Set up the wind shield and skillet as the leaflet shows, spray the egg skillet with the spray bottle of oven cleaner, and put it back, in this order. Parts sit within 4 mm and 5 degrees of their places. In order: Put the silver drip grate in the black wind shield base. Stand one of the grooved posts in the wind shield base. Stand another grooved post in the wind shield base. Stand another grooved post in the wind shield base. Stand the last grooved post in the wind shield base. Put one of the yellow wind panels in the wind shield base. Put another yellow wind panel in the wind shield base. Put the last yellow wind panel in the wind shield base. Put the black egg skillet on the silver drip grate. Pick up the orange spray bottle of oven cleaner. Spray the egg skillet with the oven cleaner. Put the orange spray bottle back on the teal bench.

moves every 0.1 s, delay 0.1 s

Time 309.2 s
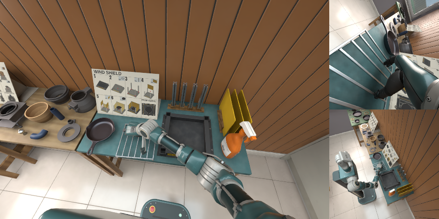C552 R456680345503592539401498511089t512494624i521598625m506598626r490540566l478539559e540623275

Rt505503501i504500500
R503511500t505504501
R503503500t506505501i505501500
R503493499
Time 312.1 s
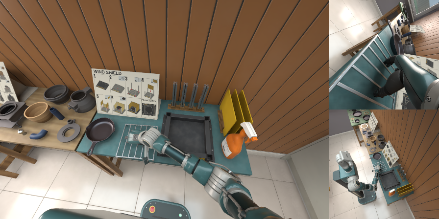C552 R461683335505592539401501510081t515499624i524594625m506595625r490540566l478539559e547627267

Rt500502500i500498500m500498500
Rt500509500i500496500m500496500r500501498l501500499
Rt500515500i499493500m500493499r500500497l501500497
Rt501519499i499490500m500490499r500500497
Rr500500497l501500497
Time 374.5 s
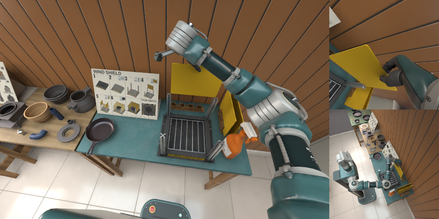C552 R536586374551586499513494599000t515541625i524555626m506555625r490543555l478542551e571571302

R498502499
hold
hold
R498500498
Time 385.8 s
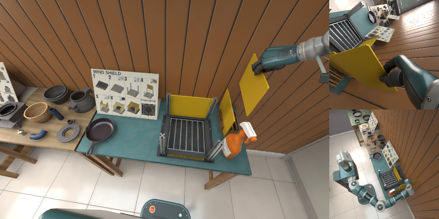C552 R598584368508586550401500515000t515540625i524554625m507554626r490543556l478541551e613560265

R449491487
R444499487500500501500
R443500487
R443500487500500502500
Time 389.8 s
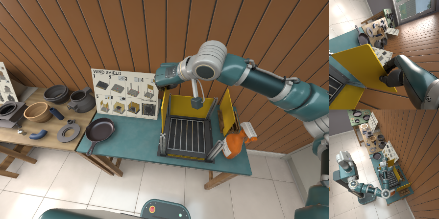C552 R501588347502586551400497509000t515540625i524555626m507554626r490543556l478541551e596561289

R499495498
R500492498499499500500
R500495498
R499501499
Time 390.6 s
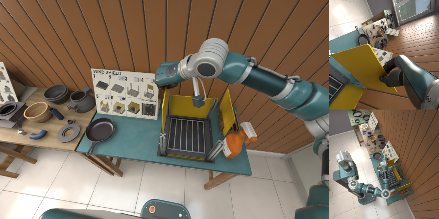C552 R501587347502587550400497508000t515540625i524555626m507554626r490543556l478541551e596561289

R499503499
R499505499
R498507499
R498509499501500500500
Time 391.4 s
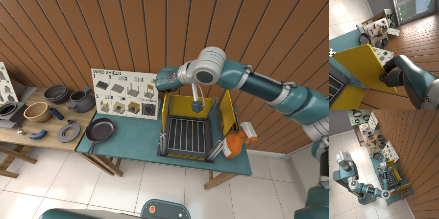C552 R501592347502586551400497508000t515540625i524555626m507554626r490543556l478541551e596564288

hold
R499513499
R499527499
R499538499
R499542499500500501500
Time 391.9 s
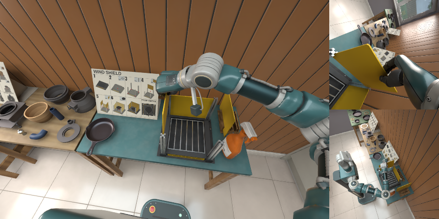C552 R501600347502586551400497508000t515540625i524555626m507554626r490543556l478541551e596569287

R499545498e501522492
R499545498e500520493
R498545498
R498544498
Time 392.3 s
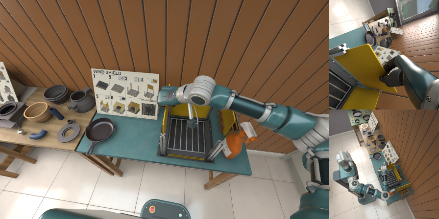C552 R502619347501586551400497508000t515540625i524555626m507554626r490543556l478541551e596578284

R499537499
R499529499
R498520499
R498513499
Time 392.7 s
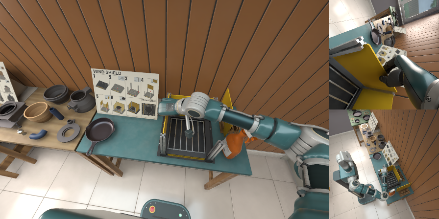C552 R502633347501586551400497508000t515540625i524555626m507554626r490543556l478541551e594585282

hold
R499501498
hold
hold
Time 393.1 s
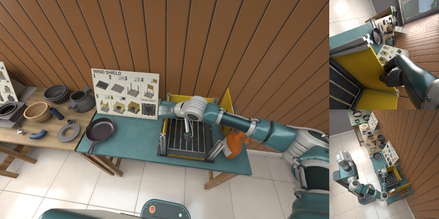C552 R502636347501586551400497508000t515540625i524555625m507554626r490543556l478541551e594585281

Rt500511496i499496498m499494496
Rt500504499i500499500m500498499
Rt500499500i500501500m500501500
Rt500499500i500501500m500501500
Rt500498500i500502500m500502500
Rt500498500i500503500m500502500
Rt500494500i500505500m500506500r500499501l500499501
Rt500492500i500506500m500507500r500499502l501498503
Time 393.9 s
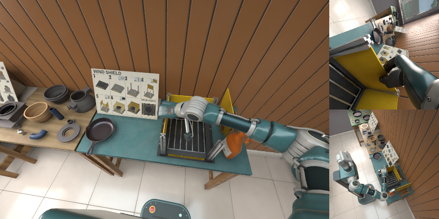C552 R502636347501586551400497508007t515536625i524559626m507558626r490543556l478541551e594585281

Rt500494500r500498506l500499504
Rr500499504l500499503
Ri499501500r500497504l500499505
Rr500499505
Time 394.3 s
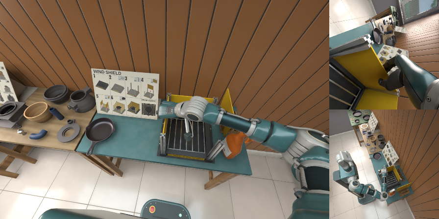C552 R502636347501586551400497508018t515530625i524563626m507563626r490541561l478539556e594585281

R499498500l501500504
R499487500
R500474500
R508464501r500500501
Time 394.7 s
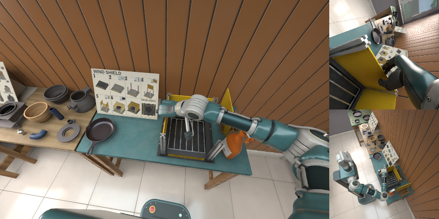C552 R502631347501586551400497508018t515530625i523564626m507563626r490540565l479539559e595583282

R519463504
R533475508499501499500
R545491511
R551499513499501499500
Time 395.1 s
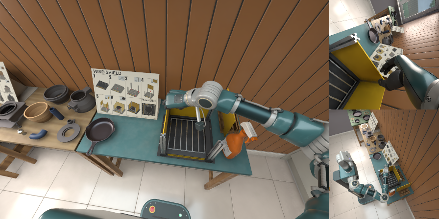C552 R515620350502587550400497509018t515530625i523564626m507564626r490540566l479539559e603575278

R552500513
R551499513499501499500
R551500513499502499500e513491483
R551499513
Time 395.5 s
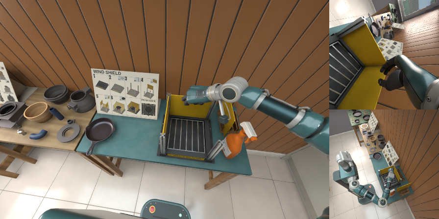C552 R537620356504587549401498510018t515530625i523564626m507564626r490540566l479539559e609571269

R551499513500501499500
R551500512499501499500
R551500513499502499500
R551500513
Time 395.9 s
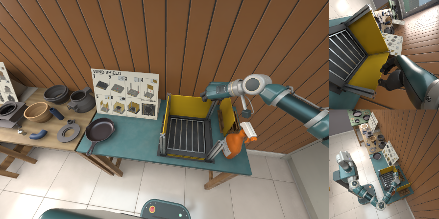C552 R559620362505587548401499512018t515530625i523564626m507564626r490540566l479539559e612571264

R551499513499501498500
R551499512e500497501
R550501512499501499500
R546508511500502499500
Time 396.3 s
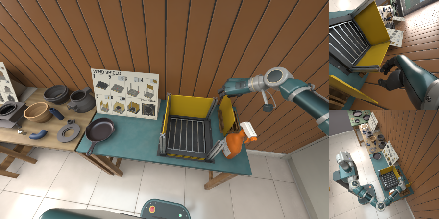C552 R582620367506588547401500514018t515530625i523564626m507564626r490540566l479539559e612570264

R538517509
R522523505500501499500
R507524501
R499519499
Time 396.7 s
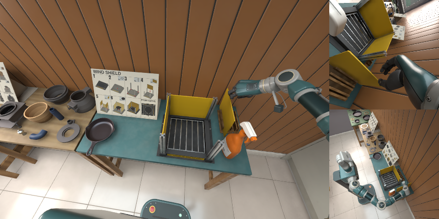C552 R593628370507588547401500515018t515530625i523564626m507564626r490540566l479539559e610573266

R497512499
R498505499
hold
hold
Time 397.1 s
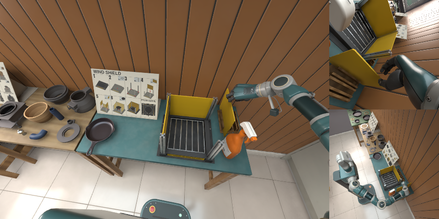C552 R593632370508588547401501515018t515530625i523564626m507564626r490540566l479539559e609576267

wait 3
R499498499
hold
hold
R498499499
hold
R497502499
R495509499
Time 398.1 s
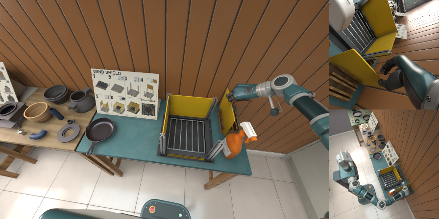C552 R593632370508588547401501515018t515530625i523564626m507564626r490540566l479539559e609576267

R495515499
R497518499e495506505
R498518499
R499517499500500500500
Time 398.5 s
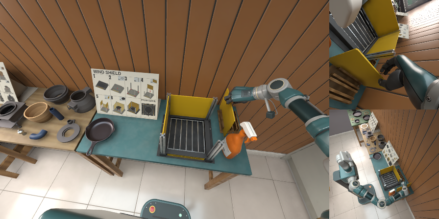C552 R592639370508588547401501515018t515530625i523564626m507564626r490540566l479539559e607578268

R498513498
hold
R498500499
hold
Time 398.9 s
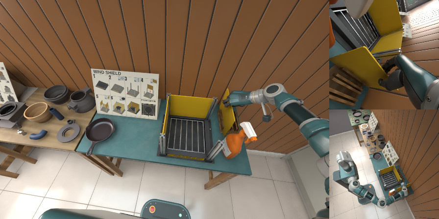C552 R592644370508588547401501515018t515530625i523564626m507564626r490540566l479539559e607580268

hold
Rt500507500i500494500m500494500
hold
Rt500507499i500494499m500494499
Rt500506499i500494499m500493499
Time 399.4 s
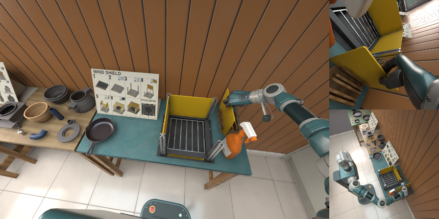C552 R592644370508588547401501515006t515537625i523558625m507558626r490540566l479539559e606580268

Rt500505500i500495500
Rt500501500m500495500
Ri500497500m500499499
R499500499t501507497i500498499m499497498r500500499
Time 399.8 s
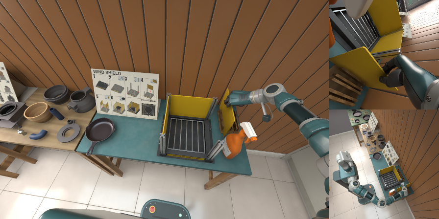C552 R592643370508588547401501515002t515537625i524554626m507554626r490540566l479539559e607580268

Rt501514495i499497498m499495497r500500497l500500498
Rt501517494i498495497m499493497
Rt501515495r500500497l501500497
Rr500500497
Rt502513495i499494498l501501497
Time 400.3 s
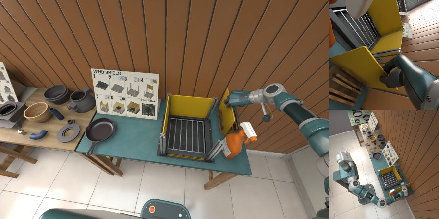C552 R592644370508588547401501515000t515540624i523554625m506554626r491540562l479539556e606580268

Rr500500497
hold
R499491499r499500497l500500498
R499478499
R498462499
